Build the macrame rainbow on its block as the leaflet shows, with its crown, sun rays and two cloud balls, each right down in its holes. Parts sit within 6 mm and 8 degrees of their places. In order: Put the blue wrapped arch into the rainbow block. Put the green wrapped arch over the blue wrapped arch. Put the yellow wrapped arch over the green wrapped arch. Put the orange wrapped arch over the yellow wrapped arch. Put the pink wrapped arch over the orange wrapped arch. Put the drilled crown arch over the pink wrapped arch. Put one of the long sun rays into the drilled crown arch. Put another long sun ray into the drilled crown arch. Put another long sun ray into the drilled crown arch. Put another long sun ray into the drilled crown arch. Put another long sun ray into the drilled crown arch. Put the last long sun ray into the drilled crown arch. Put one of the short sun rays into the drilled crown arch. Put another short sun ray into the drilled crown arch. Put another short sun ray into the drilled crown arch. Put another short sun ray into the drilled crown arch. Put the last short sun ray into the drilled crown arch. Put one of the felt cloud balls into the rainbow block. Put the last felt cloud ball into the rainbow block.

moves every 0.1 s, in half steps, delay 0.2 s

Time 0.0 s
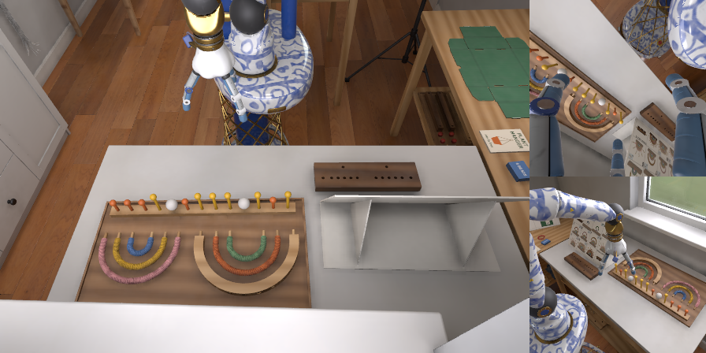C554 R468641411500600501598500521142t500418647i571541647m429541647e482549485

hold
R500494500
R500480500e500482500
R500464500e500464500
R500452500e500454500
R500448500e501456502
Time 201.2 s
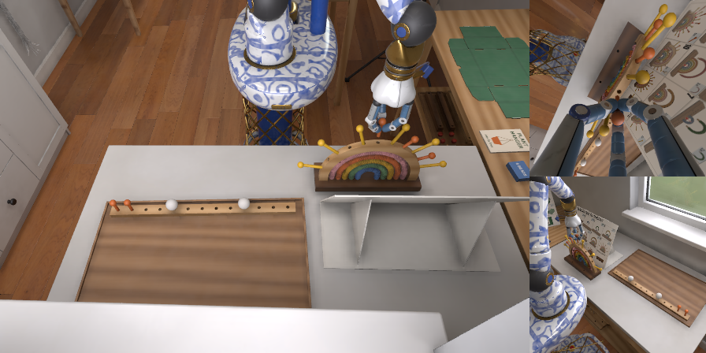C554 R563652396500600500500500400003t500492646i507504646m490506646e517544447

hold
R502500499498500501500
R503504497
R506508498500500503500
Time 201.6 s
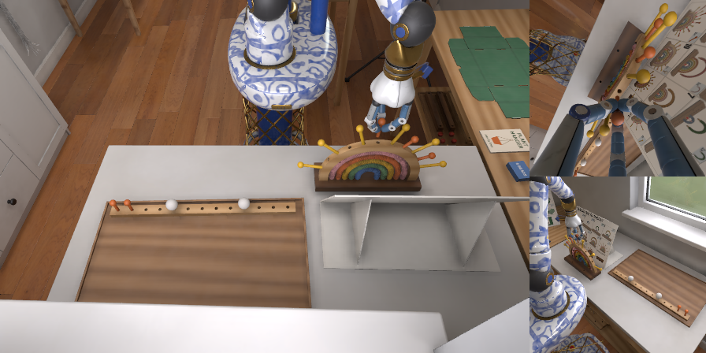C554 R562652396500600500500500400003t500492646i506504646m489506646e517544447

R507510499498500504500
R506510500
R503510500
R500512500
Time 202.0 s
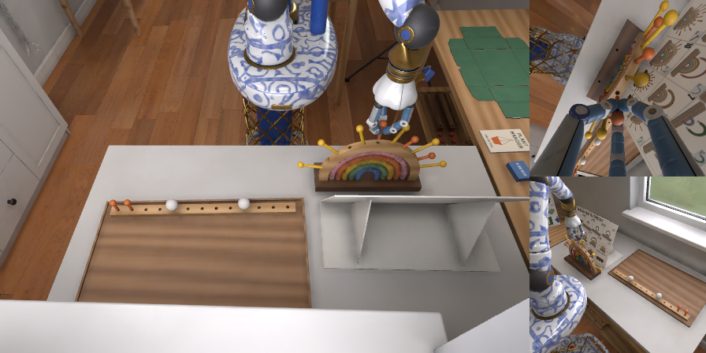C554 R564654395498600499500499400003t500492646i506504646m489506646e519545446

R500512500
R500512500
R498510501
R498510501
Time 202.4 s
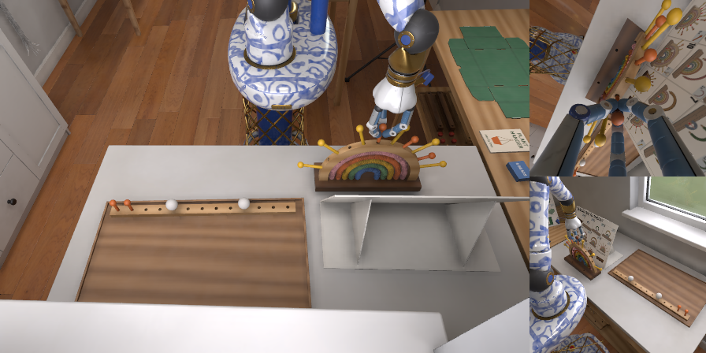C554 R564656395498600499500499400003t500492646i506504646m489506646e520546445

R500512500
R500512500
R500512500
R500510500
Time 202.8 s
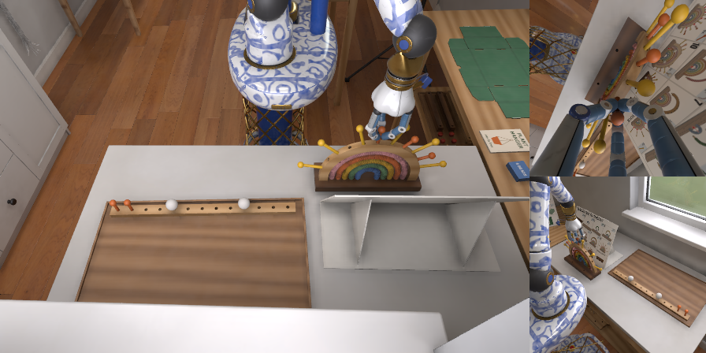C554 R564659395498600499500499400003t500492646i506504646m489506646e520547444

R499510498
R499508498
R500504500
R500500500
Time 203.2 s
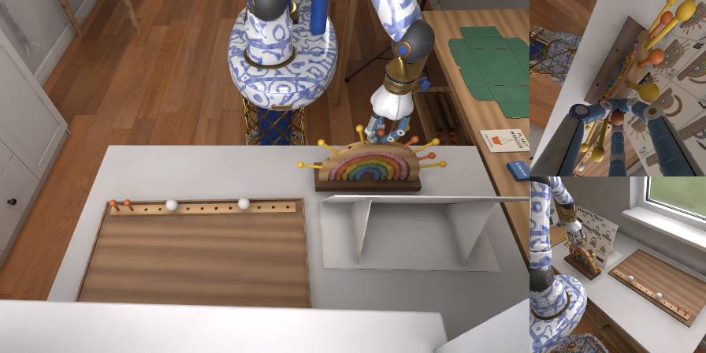C554 R564661395498600499500499400003t500492646i506504646m489506646e521548443

Ri492496496m509494495
hold
hold
hold
hold
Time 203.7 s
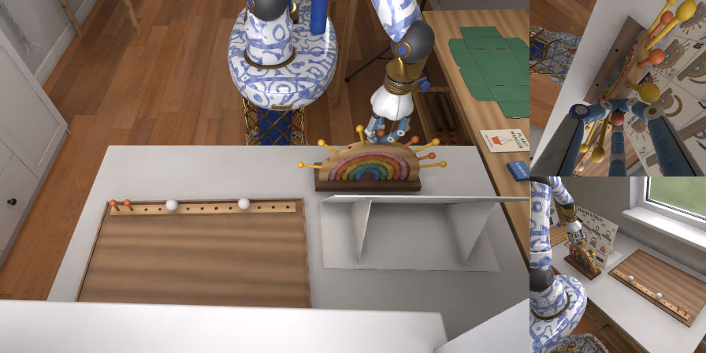C554 R564661395498600499500499400003t500492646i507504646m489506646e521548443

R498500501500498500500t499506497i493497496m508495496
Rt500502499i497499499m503498499
Rt500499500i501500500m499500500
Rt500499500i501501500m499500500
Rt500498500i501501500m498501500
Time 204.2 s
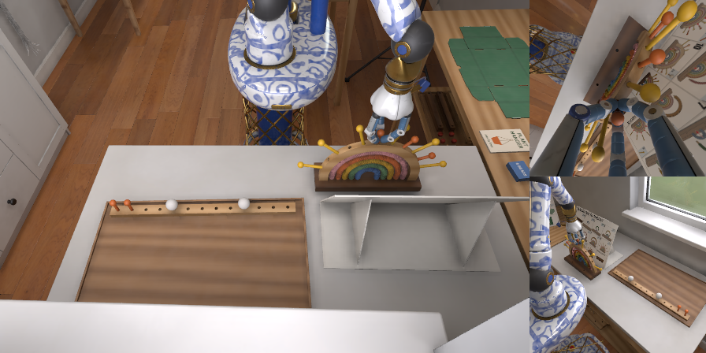C554 R564661395498600499501499400004t500491646i507504646m489506646e521548443

Rt500498500i502501500
Rt500494500i505503500m496503500
Rt500489500i510506500m491505500
R500496500t500486500i513507500m488507500
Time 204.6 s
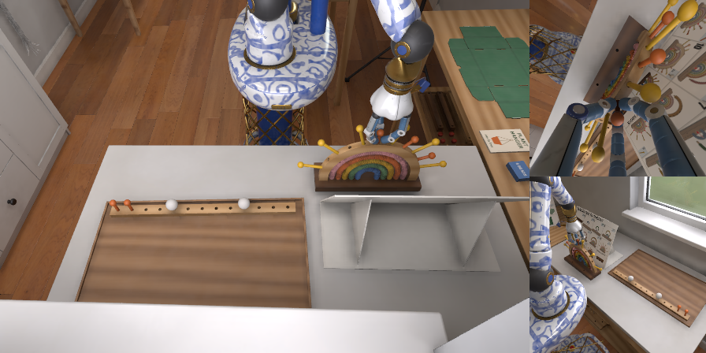C554 R563661395498600499501499400009t500489646i509506647m487507646e521548443

R500490500m491505500
R500482500t500494500m496502500
R500472500
R499450498m501500500
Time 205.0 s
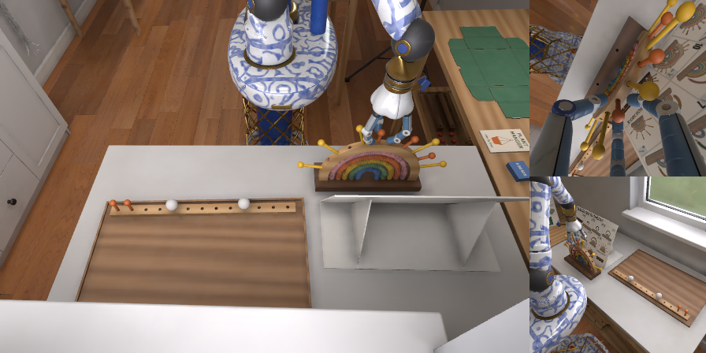C554 R563660395498600499501499400036t500474646i521512646m476514646e521547443

R493432498
R472428498
R448436495
R423452490
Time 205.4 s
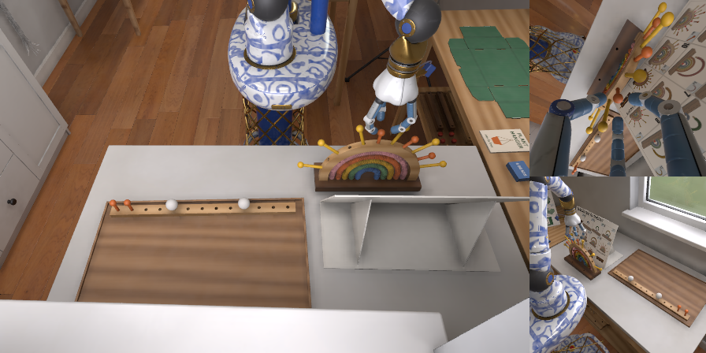C554 R562648395498600498501498400038t500473647i523513647m477514646e518544447

R406466486
R395480486
R392488485
R392496485
